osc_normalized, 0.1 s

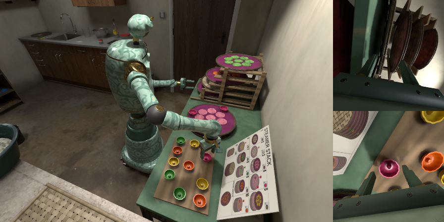R 445 -534 66, 0 -1 -100, -91 -42 1, 70. L 527 276 61, 96 -29 1, -1 0 100, 59. Base. Camera 193 -1078 837, 4 78 -62, 100 -8 -4

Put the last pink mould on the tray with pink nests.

[0.002, -0.002, -0.003, 0.000, 0.000, 0.000, -0.26, 0.007, -0.002, -0.002, 0.000, 0.000, 0.000, -0.07, 0.000, 0.000, 0.000]
